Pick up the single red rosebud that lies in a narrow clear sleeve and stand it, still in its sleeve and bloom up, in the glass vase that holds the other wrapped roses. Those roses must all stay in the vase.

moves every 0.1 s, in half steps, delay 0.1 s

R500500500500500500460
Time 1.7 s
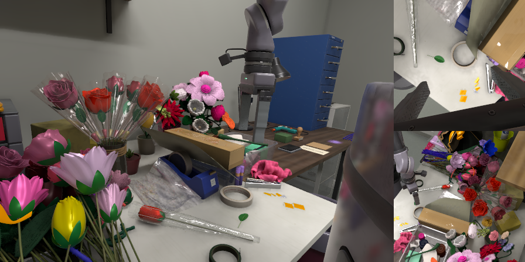C514 R536535394500600500490500599110e544412337

R490500493500500500460
R473502483500502500460
R449506470500506497500
R428512458499508496500
R417520449498510497471
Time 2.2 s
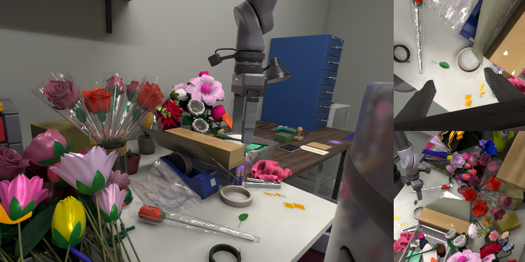C514 R528536389502600500493500600077e540410336

R414526446498512497500
R416534447499514496500
R417542446499516496500
R421550451499516496500
R427560453499516496500
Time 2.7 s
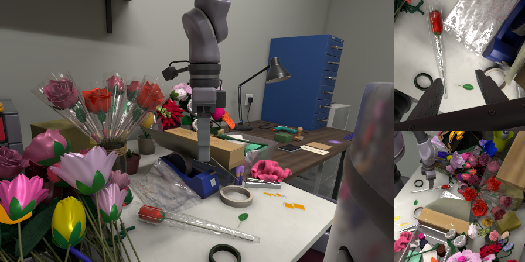C514 R502546374507600499508500600058e520415331

R438568461499518496500
R451574469499518496500
R469566480500514497500
R486550490500508500500
R496530498
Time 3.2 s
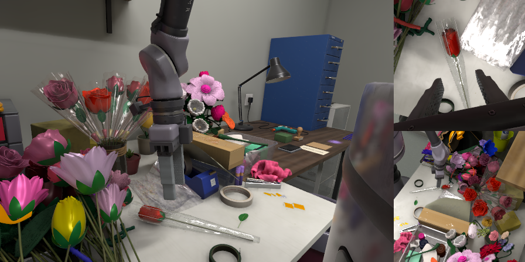C514 R491564366512599497521500598058e508429332

R498512501
hold
R500500500500500500500
hold
R500500500500500500496
R502516499
R505540497
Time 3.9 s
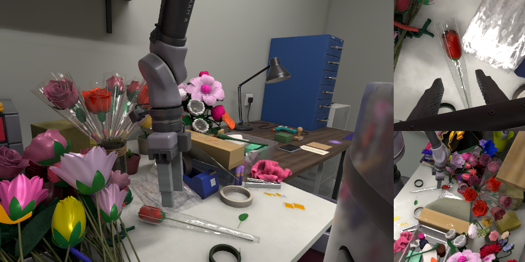C514 R491566366511599497521500598058e508432333

R507558495500498500500
R505562497500498500496
R506552498
R504540499501500502496
R503524500
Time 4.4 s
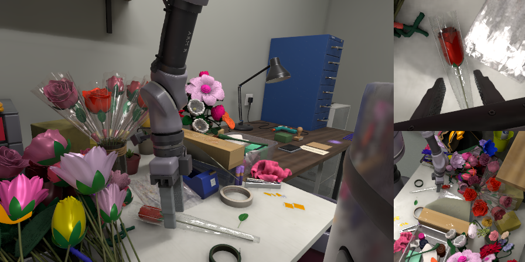C514 R493580365512599497521501598048e507444335

R503510500503500500496
hold
R499498498500500500496
hold
R498500501500500500496
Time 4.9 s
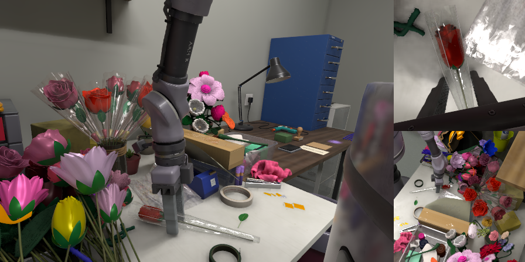C514 R493583365511599498521500598040e506445335

hold
R500500500500500500496
hold
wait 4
R501482502
R502460503501500502500
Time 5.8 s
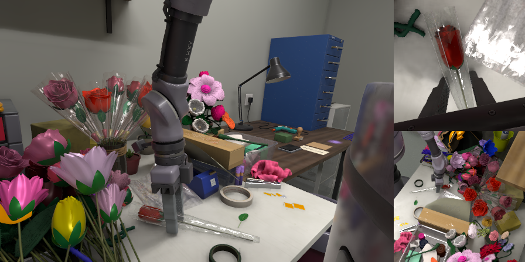C514 R493582365511599498521500598037e506445335

R503436508505502504500
R501418512508504504500
R496406515515504507500
R491400519521504512500
R486398522524504517500
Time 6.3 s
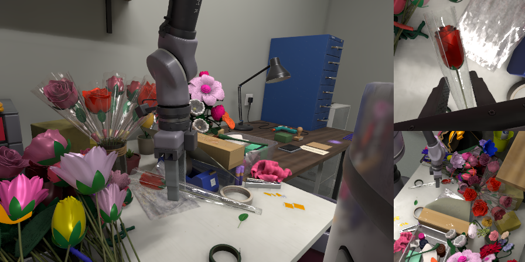C514 R492558369504599510524490597037e511421330

R483400527525506521500
R475406530525506524500
R472410533523506525500
R467416533523504528500
R463422534521504529500
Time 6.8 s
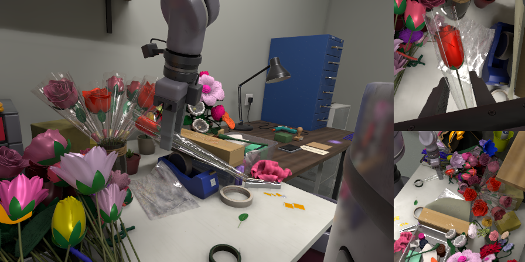C514 R485532377482593532533474591037e519401320

R458428535519504530500
R457432536519502533500
R454436535516500536500
R450438536513498535500
R445444537511498536500
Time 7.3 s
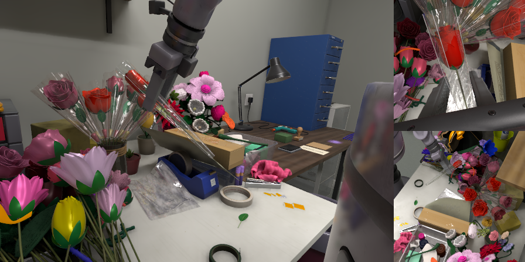C514 R473513387457577546543472586037e524395316

R441448537510496537500
R441454537508494536500
R438460537506492535500
R436466534504490537500
R434470532502486538500
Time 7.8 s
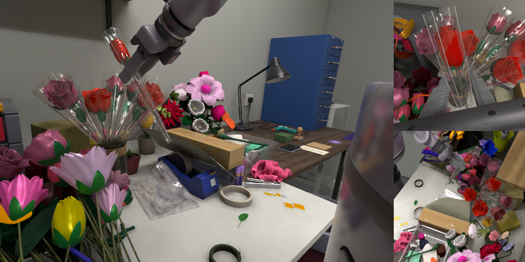C514 R456501396432556547546482587037e524399321

R433476530501484536500
R434482528502482533500
R436488524501482529500
R441494520503484525500
R452500515504488517500
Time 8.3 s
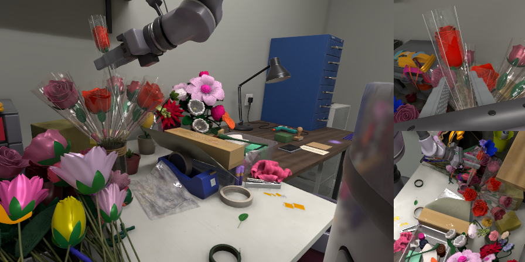C514 R438496403413534535534493594037e521414331

R465502510504492509500
R482502506
hold
hold
hold
R501522502
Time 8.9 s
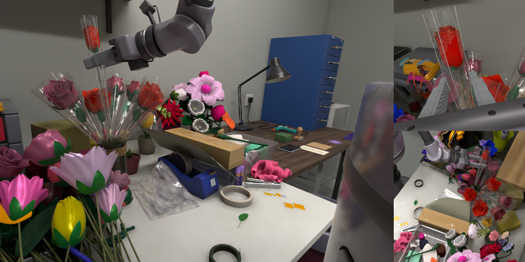C514 R433496404410530532531493595037e519418333

R507546503
R510568503
R511580502
R511582502
R511580502502500499500
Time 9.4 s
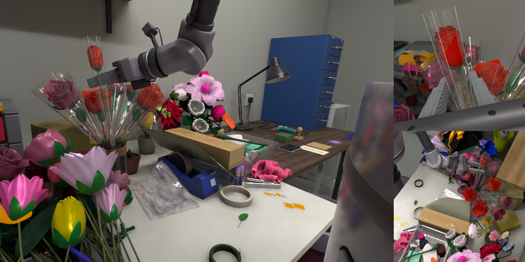C514 R435512405410530532531493595037e518432339

R504572499502502496500
R499562496503502493500
R497554495504502492500
R498546497503500493500
R500538497502500496500
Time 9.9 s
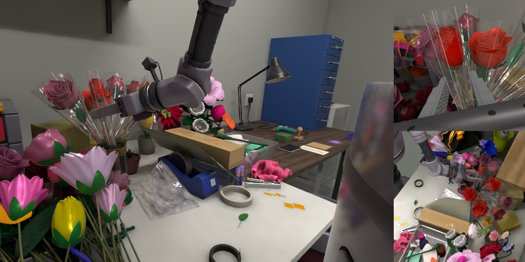C514 R436530404412533533531489594037e516443341

R502530499
R500516500
R500506500
R500502500500500497500
hold
